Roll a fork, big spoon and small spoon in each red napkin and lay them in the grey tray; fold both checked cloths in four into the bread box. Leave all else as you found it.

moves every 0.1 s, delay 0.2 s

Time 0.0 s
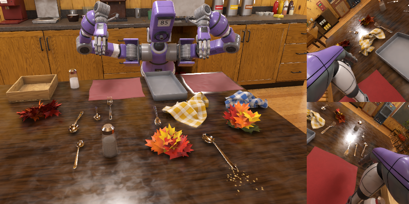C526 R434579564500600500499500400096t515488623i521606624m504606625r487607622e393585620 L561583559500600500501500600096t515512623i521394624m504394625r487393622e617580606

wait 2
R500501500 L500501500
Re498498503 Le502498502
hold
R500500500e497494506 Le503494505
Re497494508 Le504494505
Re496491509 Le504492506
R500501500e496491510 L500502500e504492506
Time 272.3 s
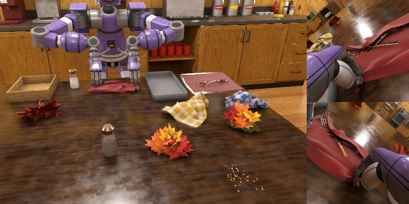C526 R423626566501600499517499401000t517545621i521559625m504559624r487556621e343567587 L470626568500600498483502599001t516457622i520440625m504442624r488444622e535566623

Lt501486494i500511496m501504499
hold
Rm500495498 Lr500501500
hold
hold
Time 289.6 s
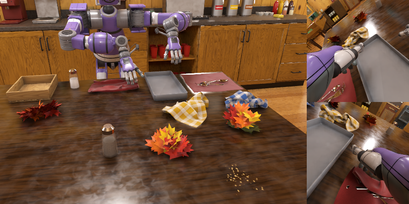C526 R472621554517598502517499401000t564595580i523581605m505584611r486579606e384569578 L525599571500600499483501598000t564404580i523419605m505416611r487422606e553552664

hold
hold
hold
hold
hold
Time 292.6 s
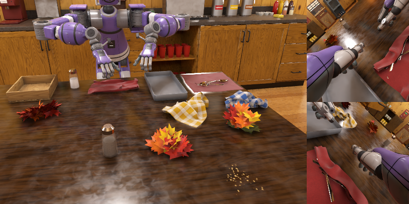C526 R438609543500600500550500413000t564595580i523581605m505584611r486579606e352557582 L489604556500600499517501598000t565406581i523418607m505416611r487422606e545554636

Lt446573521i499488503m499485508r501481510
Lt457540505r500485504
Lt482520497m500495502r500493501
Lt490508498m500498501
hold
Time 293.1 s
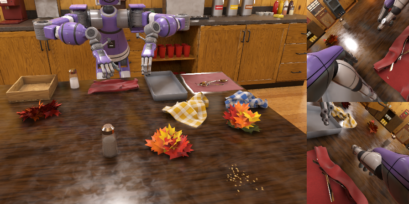C526 R438609543500600500550500413000t564595580i523581605m505584611r486579606e352557582 L489604556500600499518501598094t525504625i521395624m504396625r487396622e545554636

hold
Rt507491505i500502506m500501501
Rt512463524i499510516m500503504r500504505
Rt495432540i499521518m500513511r501513511
Rt457412538i498519512m500516511r501521514
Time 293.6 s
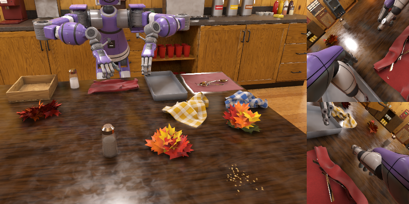C526 R438609543500600500550500413000t566594581i523581606m505585611r486579606e352557582 L489604556500600499517501598096t515512623i521394624m504393626r487393622e545554636

Rt442428522i499512504m500516509r501519510
Rt459457504r500515504
Rt484480497i500501500m500505502r500507501
Rt491492498
hold
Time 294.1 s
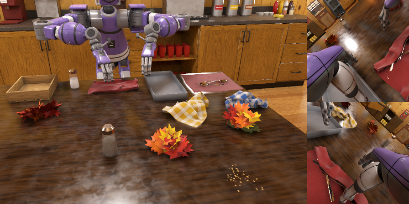C526 R438609543500600500550500413095t524495625i521605624m504605625r487604622e352557582 L489604556500600499517501598096t515512623i521394624m504393626r487393622e545554636

Rt495503501i500498501m500497500r500497500 Lt500494502i500502501m500503500r500503500
Rt498509501i500492501m500491500r500491500 L498502499t500488501i500508501m500509500r500508500
R500501499t500511501i500489501m500488500r500488500 L495503498t500485501i500511501m500512500r500512500
R499503499t500513501i500487500m500489500r500488500 L491505496t500489500i500513500m500511500r500512500
R499504500i500489500m500489500r500488500 L487507494t500491500i500511500m500512500r500512500
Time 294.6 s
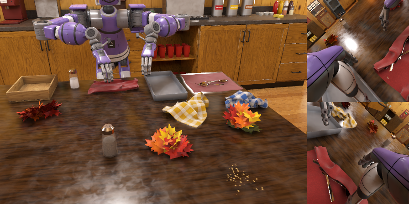C526 R438609543500600500550500413096t515491624i521602625m504603626r487603622e352557582 L489604556500600499517501598094t515506625i521398625m504397626r487397622e545554636

R499504500i500496500m500489500r500495500 L483509493t500495500i500504500m500510500r500510500
R499504500t500502498i500495500m500495500r500495500 L481509493t500495500i500505500m500505500r500505500
R498504500t500500499i500499500m499500500r500496500 L481510492t500499500i500501500m500500499r500503500
R498504500t500503500i500495500m500499500 L481510492t500492500i500505500m500501500
R499504500t500501500i500498500m500498500 L483509493t500501500i499500500m500501500
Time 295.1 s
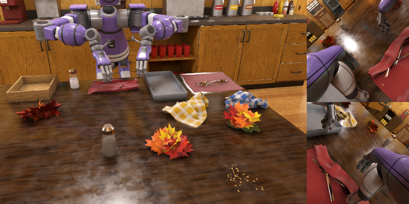C526 R438610543500600500550500413068t515504625i521588626m505586626r487588622e351558582 L482608553500600499518501598064t515492625i521412626m504414626r487414622e541556630

R499504499t500502500i500499500m500499500 L485508494t500493500i500505500m500504500e491501488
Rt500510500i500496500m500497500 L489506495t500503500i500501500m500501500
R499501500t500501500i499500500m500499500 L493503497m500501500
Rt500502500i500498500m500498500
Rt500498500i500502500m500500499 Li500499500
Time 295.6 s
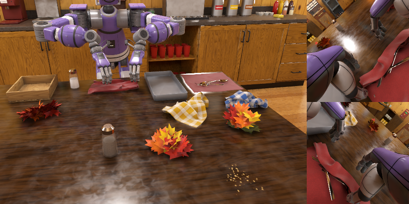C526 R437612543500600500550500413061t515508625i521584626m504585626r487585622e351558582 L474612549500600499517501598056t515487625i521417626m504416625r487415622e536558623

hold
Rm500501500
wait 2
R501503499 L500503500
R502507499 L499506500
R503512499 L498510500
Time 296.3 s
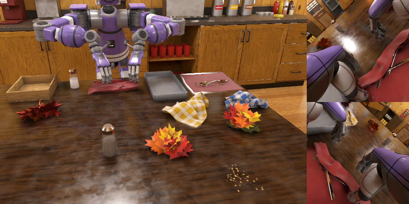C526 R437612543500600500550500413060t515510625i521584626m504585625r487585622e351558582 L473613549500600499517501598060t515491625i521416626m504416625r487415622e535558622

R504514498 L498512499
R504515498 L499513499
R504515498 L499512500
R503513499 L499510500
R502508499 L499508499
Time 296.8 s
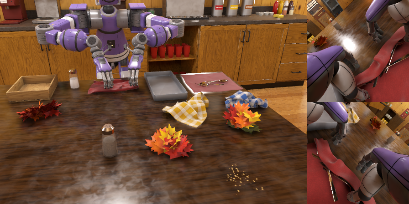C526 R439619542500600500550500413060t515510625i521584626m504585625r487585622e353562582 L472618549500600499517501598060t515491625i521416626m504416625r487415622e535561621

R501504499
hold
hold
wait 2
Rr500497500 Lr500503500
Rt500506500i500497500m500498500 Lt500495500i500503500m500502500
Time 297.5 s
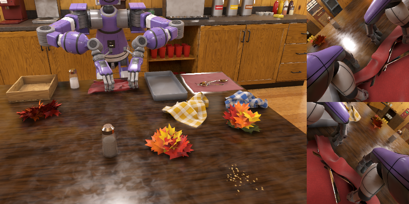C526 R439622541500600500550500413060t515510625i521584626m504585625r487585622e354564582 L472621549500600499517501598060t515491625i521416626m504416625r487415622e534563621

Rt500501500i500498500r500498500 Lt500499500i500502500r500502500
Rt500504500i500497500 Lt500497500r500501500
Rt500511498i500493499m500495499 Lt500489499i500506500m500504500
Rt500502500i500498500m500499500 Lt500498500i500502500m500501500
Rt500507499i500495500m500496500r500497500 Lt500493499i500505499m500503499r500503500
Rt500497500i500500501m500500501 Lt500501500i500501500m500501500
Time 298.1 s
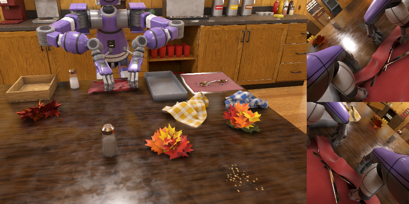C526 R439622541500600500550500413046t515518624i521578625m504581625r487582622e354564582 L472621549500600499517501598048t515483624i521421626m504419625r487418622e534563621

Rt500506500i500496500m500498500r500494500 Lt500493499i500504500m500502500r500506500
Rt500499500i500499500m500498500r500498500 Lt499500500i500501500r500502500
Rt500502500i500497499r500494500 Lt500498500i500502500r500503500
Rt500497500i500500499m500497500r500499500 Lt500492499i500505499m500503500
Rt500501500i500497500m500495500r500496500 Lt500499500i500503500m500505500r500504500
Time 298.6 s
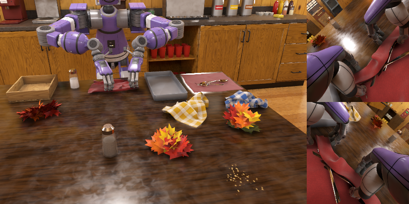C526 R439622541500600500550500413042t515520624i521575626m504578625r487577622e354564582 L472621549500600499517501598042t515480624i521424625m504421625r488423622e534563621

Rt499500500i500500501m499500500r500496500
Rt500506499i500497500m500500499 Lt500501500m500499500r500505500
Rt500501500i500499500m500498500r500499500 Lt500494499i500503500m500500499r500504500
Rt500504500i500496500m500497500r500497500 Lt500500501i500501500m500501500r500502500
Rt501510499i500493499m500495500 Lt500496500i500503500m500503500r500503500
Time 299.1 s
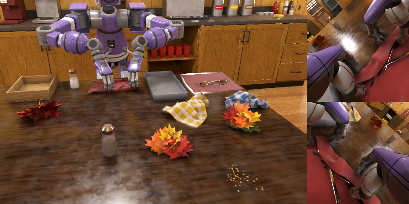C526 R439622541500600500550500413037t515522624i521573625m504576625r487571622e354564582 L472621549500600499517501598036t515477624i521427625m504425625r488428622e534563621

Rt501516497i500490498m500495499r500496500 Lt500504501i500499500m500502501r500498500
Rt501510498i500493499m500495499r500496500
Rt500506498i500495499m500495499r500495500 Lt500501500i500501500m500504500r500500499
Rt500499500i500499500m500497500r500496500 Lt500495499i500503500m500501500r500505500
Rt499497501r500497500 Lt500498500i500501500m500502500r500502500
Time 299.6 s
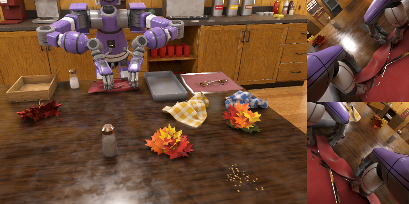C526 R439622541500600500550500413016t516535622i521563624m504569624r487566622e354564582 L472621549500600499517501598034t515477624i521429625m504427625r488428622e534563621

Rt499495502i500502501m500500501r500498500 Lt500495500i500502500m500501500r500504500
Rt500500501i500499500m500499500r500498500 Lt501489498i500506499m500504499r500503500
R500501500t500502500i500498500m500498500 Lt502481494i500511497m500506498r500504500
Rt501509498i500494499m500496499r500498500 Lt502481494i500511497m500507498r500503500
Rt501515495i500491498m500494499 Lm500506499r500503500
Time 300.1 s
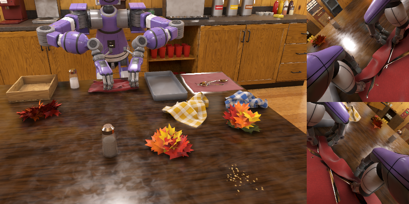C526 R439622541500600500550500413016t516533623i521562624m504566625r488562622e354564582 L472621549500600499517501598020t516468623i521435625m504432625r488434622e534563621

Rt501514496i500492498r500498500 Li500504499r500503500
Rt500504499i500497500r500497500 Lt500496499i500505499m500503500r500503500
Rt500504499i500496499m500498500r500497500 Lt500495498m500503499r500503500
Rt501506498i499494498m500497499r500497500 Lt500494498i499506499m500503499r500503500
Rt501508498i499493498m500496500 Lm500503500
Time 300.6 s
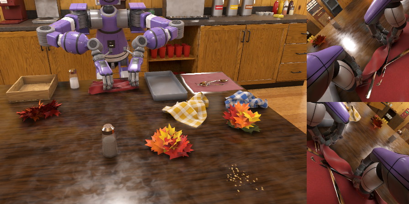C526 R439622541500600500550500413001t516543621i521557624m504560624r488559622e354564582 L472621549500600499517501598000t517455620i521442623m504439624r488439622e534563621

Rt501509497m500496499r500498500 Lt500493498i499507498m500503500r500502500
Rt501510496i500491497m500496499r500498500 Lm500503500r500502500
Rt501512495i500490496m500495498r500497500 Lt501492497i500508498r500502500
Lt501491497m500503500r500502500
Li500509497m500503499
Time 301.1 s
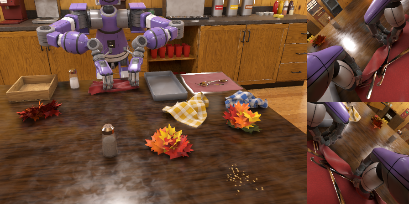C526 R439622541500600500550500413000t516543621i521557624m504559624r487556622e354564582 L472621549500600499517501598000t516455620i520442624m504442624r488442622e534563621

Ri499489496 Lt501490496i500509497m500503499r500502500
Li500510497m500503499r500502500
hold
Lt500490496
R500501500 Li499510496m500503499r500501500
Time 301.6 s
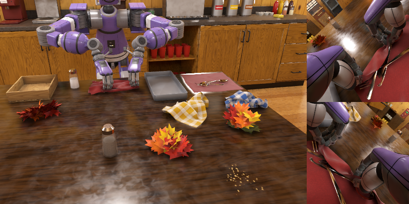C526 R439622541500600500550500413000t516543621i521557625m504558624r487554622e354564582 L472621549500600499517501598000t517455621i521442624m504444623r488445622e534563621

Lt500489495
hold
Li499511496
hold
hold
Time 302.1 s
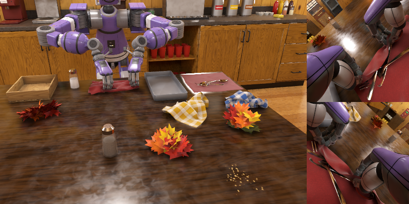C526 R440622541500600500550500413000t516543621i521557625m504558624r487554622e354564582 L472621549500600499517501598000t516455621i521442625m504445624r488446622e534563621

hold
R500499499 L500499500
R500496499 L500497499
R500493498t501510497i500491497m501496499 L500494499
R500490498e499491499 L500492498
R499490498i500490497r500499500 L500492498
R499489498t501510496m500496499r500498500 L500492498
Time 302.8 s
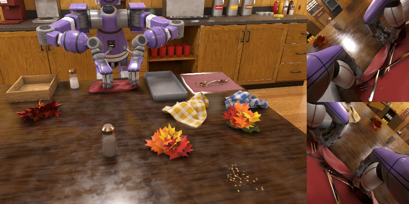C526 R440620541500600500550500413000t516543622i521557625m504557624r487554622e354563582 L472619548500600499517501598000t516455621i520443625m504445624r488446622e534562621

R499490500i499489496 L500492499
R499490501t501511495m500495498 L500492500
R499490503i499489496 L500492502
R499490504 L500492502
R499491505 L500492502
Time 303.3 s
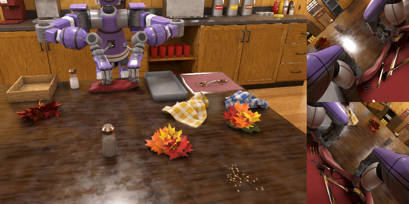C526 R439615541500600500550499413000t516543622i521557625m504557625r487552622e353560582 L472615548500600499517501598000t516455621i520443625m504444624r488446622e534560621

R499491504 L500492502
R499490504 L499492502e501492500
R500490505 L499492502
R500490505 L500492503
R499491504 L500493503
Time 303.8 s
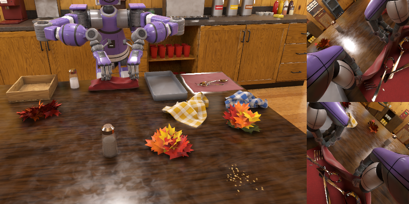C526 R439610543500600500550499413000t516542622i521556625m504556625r487552622e352558582 L472611549500600499517501598000t516455621i520443625m504444624r488446622e535558621

R499493503 L500494502501500500500
R500495502 L500495501
R500497501
hold
hold
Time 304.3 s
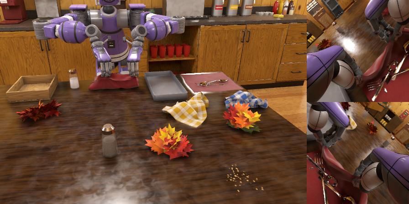C526 R438606545500600500550499413000t516542622i521557625m504556625r487552622e351556582 L472608550500600500518500598000t516455621i520443625m504444624r488446622e535556622

hold
hold
hold
hold
hold
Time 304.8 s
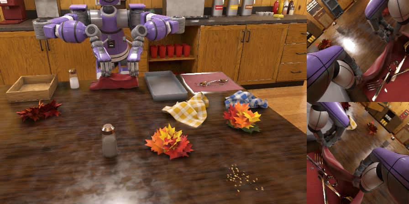C526 R438606545500600500550500413000t516542622i521557625m504556625r487552622e351556582 L472608550500600500518500598000t516455621i520443625m504444624r488446622e535556622

hold
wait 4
R500499501 L500499501
L499497502
R500498502 L499495504
R499498502 L499494506
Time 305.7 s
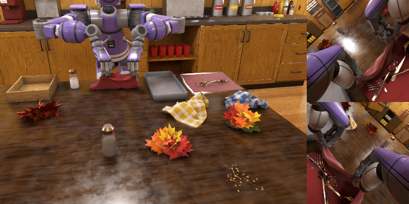C526 R438606545500600500550500413000t516542622i521557625m504556625r487552622e351556582 L472607550500600500518500598000t516455621i520443625m504444624r488446622e535556622

R499498502 L499494506
R500498502 L499494506
R500498502 L499494506
R500497502 L499493506
R499497502 L499494506
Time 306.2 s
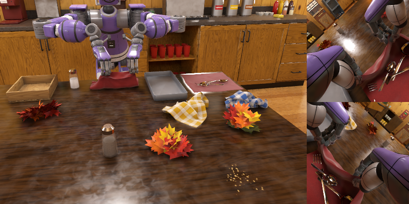C526 R438605546500600500550500413000t516542622i521557625m504556625r487552622e351555582 L471604553500600500518500598000t516455621i520443625m504444624r488446622e536554623

R500498502 L499494506
R500499502 L499495504
R500499501 L499496503
hold
L500499501
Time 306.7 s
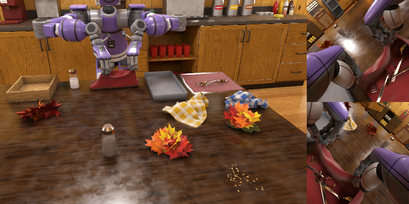C526 R438604547500600500550500413000t516542622i521557625m504556625r487552622e351555582 L471601556500600500518500598000t516455621i520443625m504444624r488446622e537553624

hold
R500500501
hold
R500500500
hold
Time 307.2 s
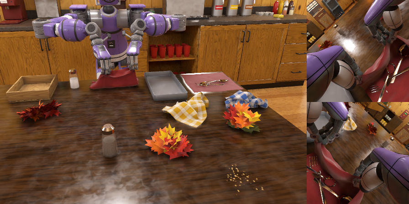C526 R438603547500600500550500413000t516542622i521557625m504556625r487552622e351555582 L470601556500600500518500598000t516455621i520443625m504444624r488446622e537553624

hold
R500500499e500496500 L500500498
R500500497 L501500496
R501500493 L502501492
R501501490 L502502488
R502500487 L503502483
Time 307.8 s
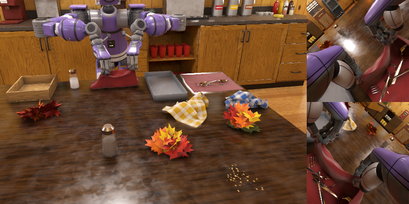C526 R438603546500600500550500413000t516542622i521557625m504556625r487552622e351554582 L471601555500600500518500598000t516455621i520443625m504444624r488446622e537553624

R502501485 L503502481
R502502485 L503503481
R502503485 L503505481
R502505485 L503506481e494500493
R502507484 L503508482499500500500
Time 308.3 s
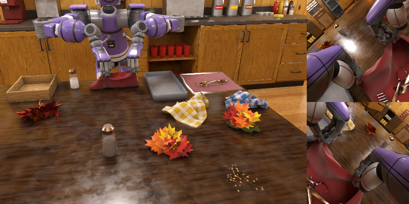C526 R439604539500600500550500414000t516542622i521556625m504556625r487552622e353554581 L472602546500600500518500598000t515455621i520443625m504444624r488446622e534554620

R502507485 L502508482
R502507485 L503509483
R502509486 L502510484
R502511487 L502512484
R501512488 L502513485
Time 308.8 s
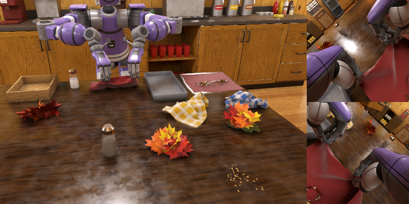C526 R440608531500600500550500413000t516542622i521557625m504556625r487552622e357557580 L473606536500600500518500598000t515455621i520443625m504444624r488446622e530555616

R501512487e505503499 L502514487
R501514488e507503498 L501515488
R502514490 L502516488
R501515492 L502516490
R501516494 L501517493e494505496
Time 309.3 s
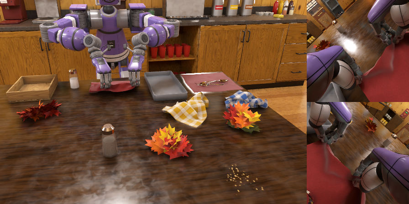C526 R440614525500600500550500413000t516542622i521557625m504556625r487552622e360559579 L474613530500600500518500598000t515455621i520443625m504444624r488446622e526559613

R501516496 L500517495
R500515497 L500516497
R500512498 L500513498
R500506499 L501507499
R500503500 L501503500
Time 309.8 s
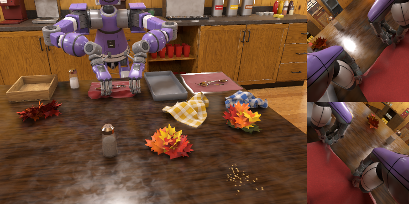C526 R441623522500600500550500413000t516542622i521557625m504556625r487552622e363563579 L475623526500600500518500598000t515455621i520443625m504444624r488446622e523563611

L501501500
L500501500
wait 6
Rt501511496i499490496m500497498 Lt502490496i500509497
Rt500502499i499497498m500502499r500506500 Lt501500500i500503499m500497501r500495500
Rt499490502i500507500m500508501r500511500 Lt500513502i500494500m500491501r500492500
Rt499484502i500511500m500511501r500515500 Lt500519503i500490500m500488501r500487500
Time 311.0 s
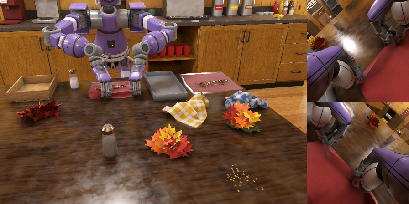C526 R441624522500600500550500413000t516542622i521557625m504556624r487552622e363564579 L475624526500600499518501598000t515455621i520443625m504444624r488446622e523564611

Rt499483502i500512501 Lt500519503i500489501m500491501r500491500
Rt499491501i500506500 Lt500510502r500493500
Rt500497500i500502500 Li500498501
hold
hold
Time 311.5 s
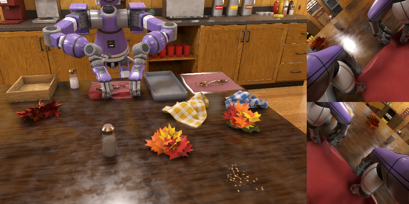C526 R441624522500600500550500413027t515526624i521568625m504568625r487568622e363564579 L475624526500600499518501598027t515474624i521432625m504433625r488433622e523564611

hold
R500496500 L500495500
R499490501 L500490501
R498483503 L500483504
R496478507500502500500 L500478507500499500500
R492476513500504500500 L498476513500497500500
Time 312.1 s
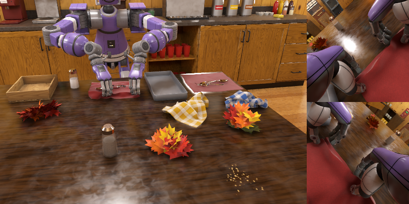C526 R441621522500600500550500413027t515526624i521568625m504568625r487568622e363563579 L475621526500600499518501598027t515475625i521432626m504433625r488431622e523563611

R488479520500505500500 L497479521500494500500
R484486526500507500500e478490505 L497486529500492500500e513490511
R482491531500509500500e477492507 L497491533500491500500
R480494534500510500500e478496508 L496495536501490500500
R480495536500510500500e478498509 L495496537501490500500
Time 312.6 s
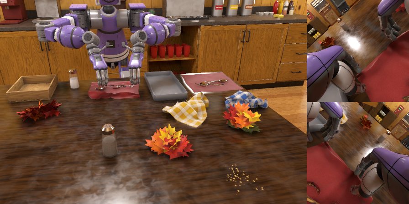C526 R435611532501600499542499409027t515526624i521568625m504568625r487568622e355558581 L474611537500600498508502600027t515475625i521432626m504433625r488431622e529558615

R481499537501510500500e482499508 L495499538501491500500
R484502536501509500500 L495501538500491500500
R486506537501508501500 L494506539501492500500
R488510536501506501500 L493509537501494500500
R491511534501505501500 L493511534501495500500
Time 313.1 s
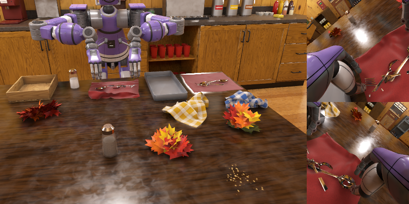C526 R426610551501600498525498403027t515526624i521568625m504568625r487568622e344557585 L471610556500600498491502600027t515475625i521432626m504433625r488431622e534557621

R492511529501504500500e496505503 L495511529501496500500
R495508520501503500500 L496508520501498500500
R497505513 L497505513500499500500
R499503507 L499502506
hold
